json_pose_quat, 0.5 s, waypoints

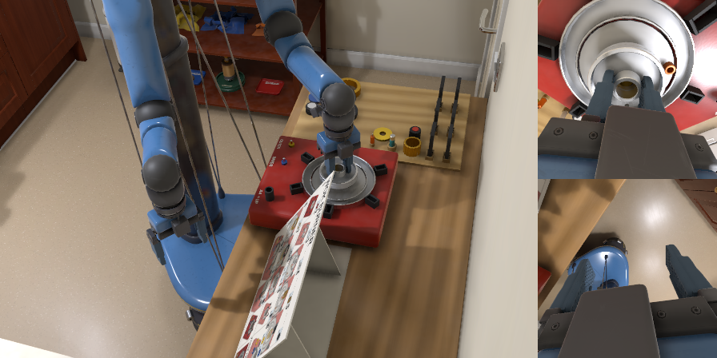R 403 -487 146, 4 -3 -100, -34 -94 2, 94. L 550 -70 114, 0 0 -100, -52 -85 0, 35. Base. Camera 1166 -1031 1259, -46 52 -71, 80 60 -8
{"right": {"position": [0.403, -0.487, 0.146], "rotation": [0.014, 0.985, -0.172, 0.022], "gripper": 0.094}, "left": {"position": [0.550, -0.070, 0.114], "rotation": [0.001, -0.963, 0.270, 0.000], "gripper": 0.035}, "base": [0.000, 0.000, 0.000]}

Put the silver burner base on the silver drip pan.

{"right": {"position": [0.402, -0.487, 0.146]}, "left": {"position": [0.550, -0.069, 0.096], "rotation": [0.000, -0.963, 0.270, 0.000], "gripper": 0.001}}
